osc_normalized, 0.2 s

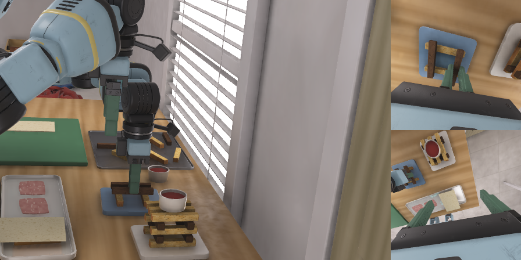R 434 -316 278, 0 0 -100, -1 -100 0, 110. L 509 -87 57, 0 0 -100, 3 -100 0, 14. Base. Camera 378 -1410 589, 18 94 -28, 98 -16 10

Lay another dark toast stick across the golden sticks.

[0.000, 0.000, 0.000, 0.000, 0.000, 0.000, -1.00, 0.004, 0.001, -0.050, 0.000, 0.000, 0.000, 0.79, 0.000, 0.000, 0.000]
